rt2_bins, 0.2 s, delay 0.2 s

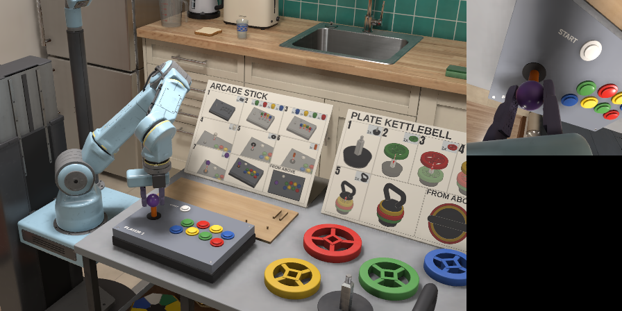R 453 -96 103, 0 1 -100, 76 65 0, 33. Camera 1314 -1195 912, -45 77 -44, 86 51 1

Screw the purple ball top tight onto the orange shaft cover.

0 128 125 129 128 128 81 169
